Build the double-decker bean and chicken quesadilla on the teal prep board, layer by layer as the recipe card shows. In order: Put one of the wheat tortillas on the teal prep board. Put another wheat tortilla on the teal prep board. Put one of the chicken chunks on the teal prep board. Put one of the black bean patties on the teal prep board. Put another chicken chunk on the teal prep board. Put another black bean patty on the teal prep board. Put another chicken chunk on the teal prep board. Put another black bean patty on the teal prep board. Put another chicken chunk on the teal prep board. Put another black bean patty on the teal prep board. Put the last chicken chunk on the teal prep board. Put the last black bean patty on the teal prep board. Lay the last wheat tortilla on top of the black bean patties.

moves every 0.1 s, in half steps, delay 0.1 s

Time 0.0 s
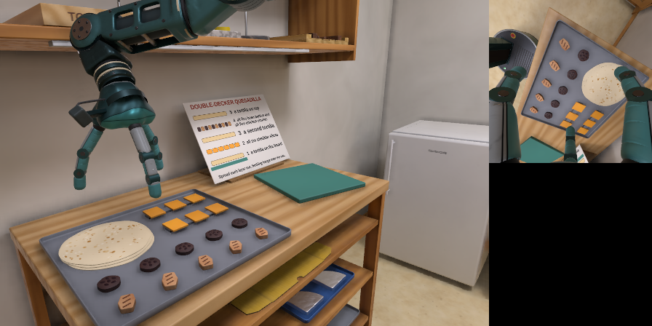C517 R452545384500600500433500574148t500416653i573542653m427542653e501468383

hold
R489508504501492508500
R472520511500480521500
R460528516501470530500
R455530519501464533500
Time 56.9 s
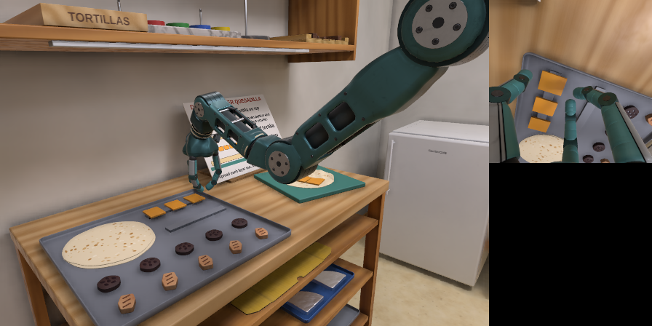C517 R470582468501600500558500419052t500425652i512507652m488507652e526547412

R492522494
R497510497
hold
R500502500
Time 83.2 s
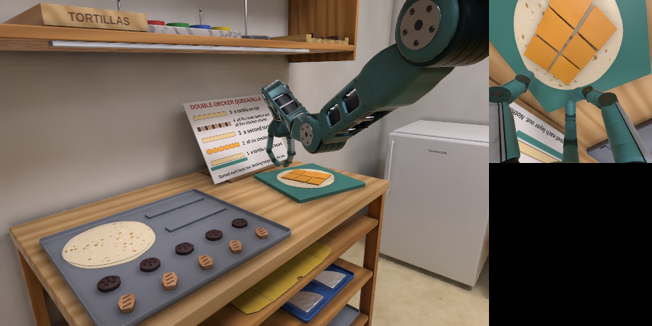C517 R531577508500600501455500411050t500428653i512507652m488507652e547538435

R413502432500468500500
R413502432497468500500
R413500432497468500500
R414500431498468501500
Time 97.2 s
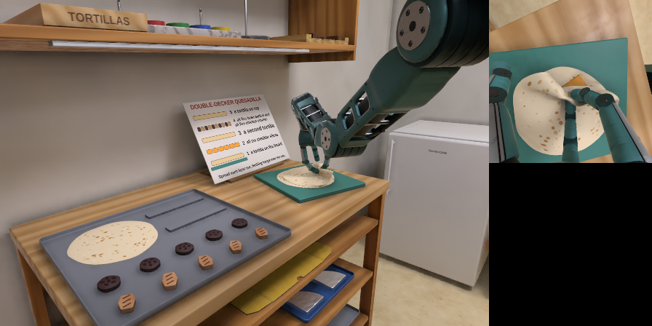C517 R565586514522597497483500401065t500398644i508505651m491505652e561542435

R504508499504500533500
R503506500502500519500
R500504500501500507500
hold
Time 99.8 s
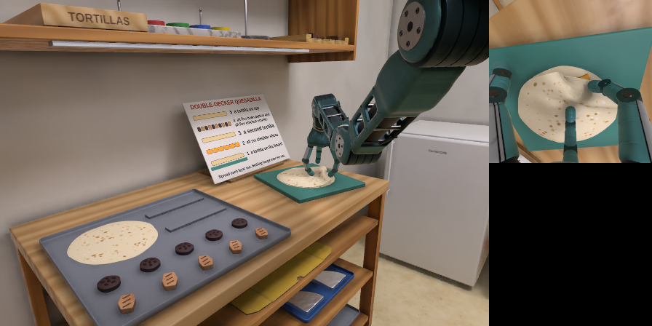C517 R566588514500600500484500401098t500398644i535520652m474515652e567546433

R495460491t500529509i497498501
R480454467t500531507m496502500
R463460437t500525502i497498500
R451476419t500519500
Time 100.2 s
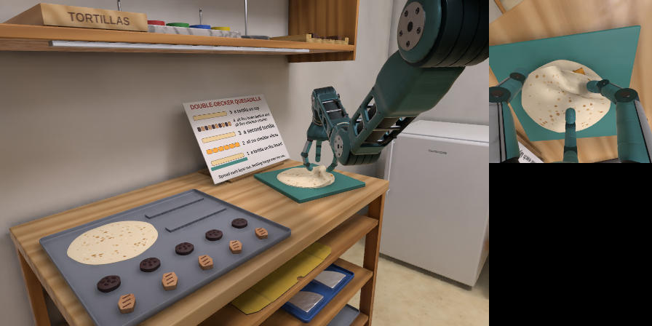C517 R564581511500600500484500401082t500424652i532519653m470517653e567547432

R447492411499498498500t500517500
R446500407t500515500
R446502407497498500500t500512500
R445502408497496500500t500512500
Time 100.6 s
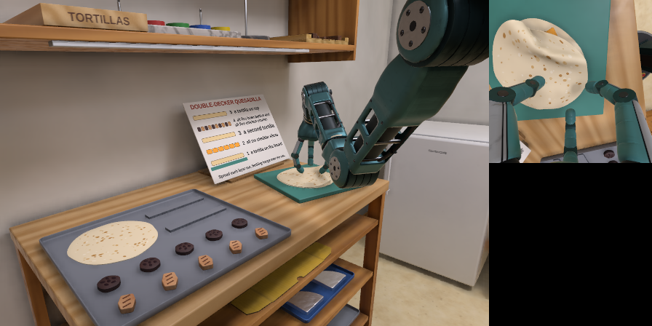C517 R553578493500600501485501401066t500448653i531518653m469518653e561557420

R443502409498492501500t500512500
R442500408498490501500t500502499i496498499m503498499
R441500409497490500500t500503499i492495498m508496498
R442502411497490500500t500501500i501500500m499500500
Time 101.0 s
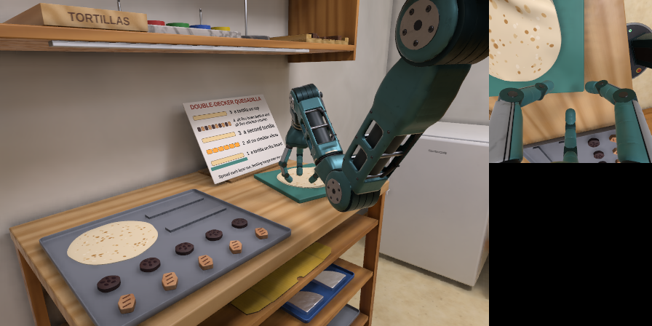C517 R540578473500600501490501401056t500461652i530517652m470517652e557564408

R442502411497488500500t500505500i498499500m502499500
R445500408497484500500i504503501m496503501
R446500407500478500500
R448500406500472500500
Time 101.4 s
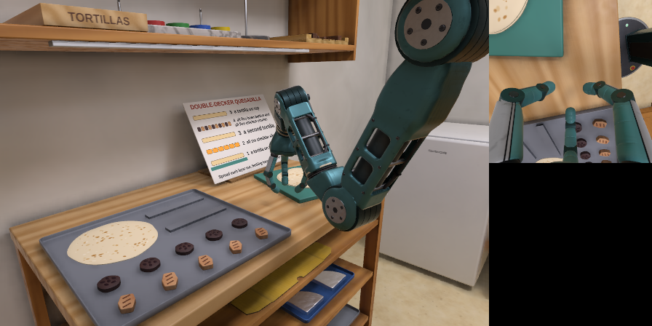C517 R528578453500600501499501400050t500464652i528516652m472516652e553568397

R449500407497470500500
R449502407497468500500
R452504410498470501500
R460520424498482501500
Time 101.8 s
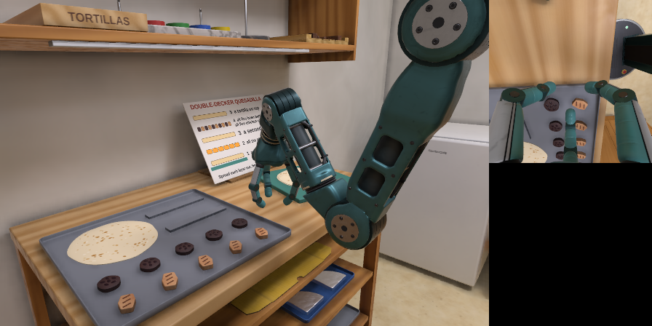C517 R516578432500600501521501402054t500464652i530518652m470518652e552571386

R471536446
R484540472497508500500
R494536489498514501500
R499524498498510501500
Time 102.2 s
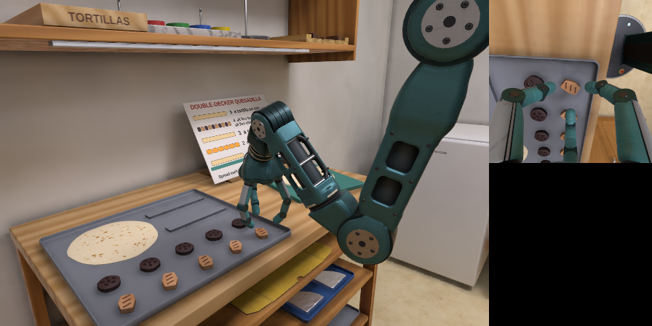C517 R510584420500600500527500404054t500464652i530518652m470518652e555572379

R500510500
hold
R500502500
hold
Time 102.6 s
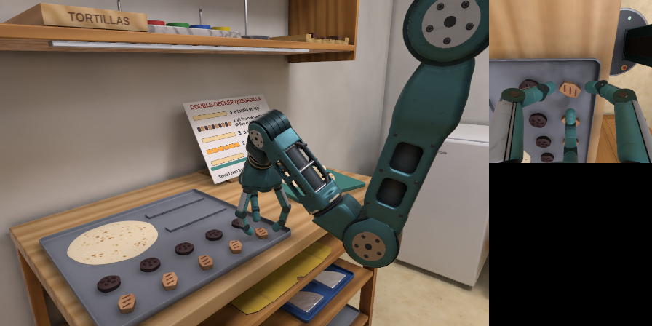C517 R510588419500600500522500403054t500464652i530518652m470518652e557573378

hold
R503514503500486500500t500502500i498499500m502499500
R504526505500474500500t500507500i493496500m507496500
R504522505500482500500t500511500i490494500m510494500
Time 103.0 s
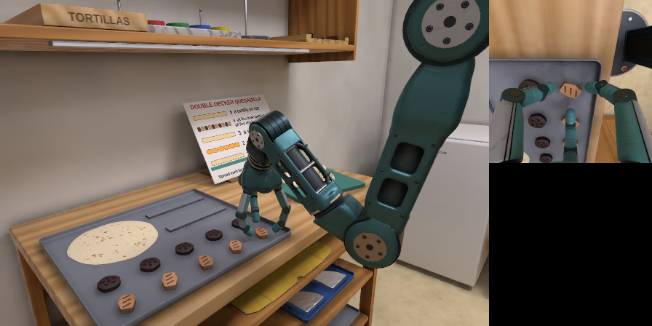C517 R510589420500600500527500404053t500465652i530517652m470517652e558573377

R501510502t500511500i490494500m510494500
Rt500501500i498499499m502499499
Rt500504499i494496498m506497498
Rt500507498i490494496m510494496
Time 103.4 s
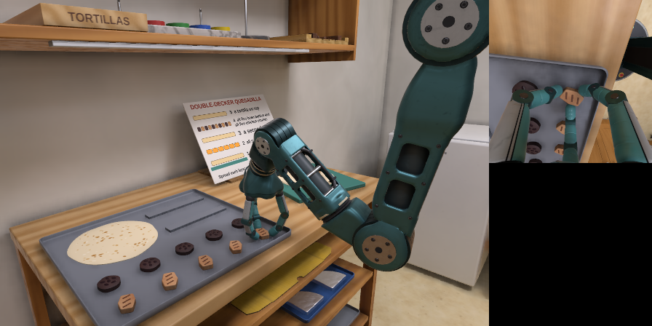C517 R510592420500600500534500406031t500476652i521512652m479512652e561574376

Rt500509497i489493496m511494496
hold
hold
R500478500500498500500
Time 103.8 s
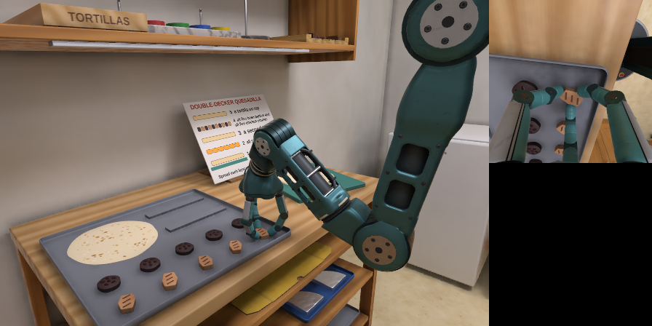C517 R510592420500600500534500406027t500478651i518511652m481511651e561574376

R503454503500496500500
R508436519500500500500
R517432540500508500500
R529456570500518500500
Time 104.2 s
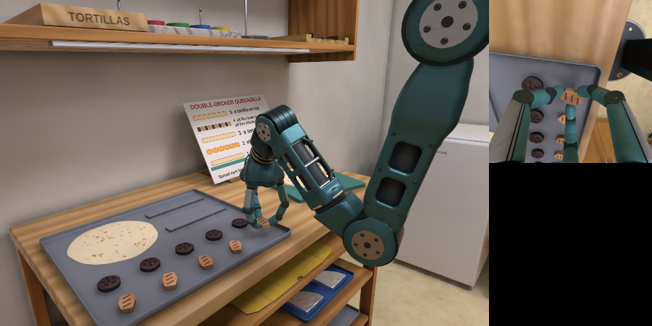C517 R511583422500600500535500406027t500478651i518511652m481511651e556572380

R538484590500526500500
R545498598500532497500
R546500600502532499500
R543500599502532499500
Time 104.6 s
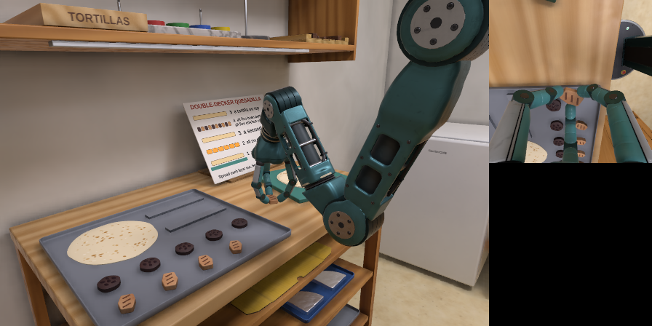C517 R519578440500600499517500402027t500478651i518511652m481511651e552569391

R543500599502530499500
R543500599503524500500
R543500599503520500500
R543500599502518499500
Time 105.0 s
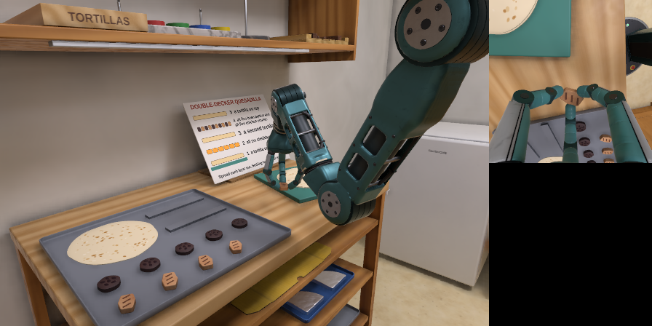C517 R529577461500600500496500400027t500478651i518511652m481511651e552565403

R543500599502516499500
R543500599503516500500
R543500599503516500500
R543500599503514500500
